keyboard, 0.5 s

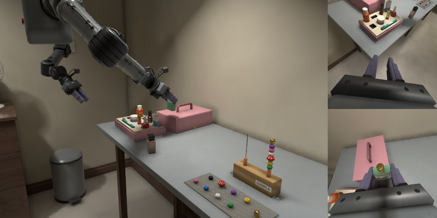R 34 277 1219, 62 64 46, 59 0 -80, 44. L -439 305 1358, 69 68 -26, -35 0 -94, 29. Base. Camera 453, 0 26 97, 100 1 0

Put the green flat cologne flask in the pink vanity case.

R> a87 r12 w63 e4 x10
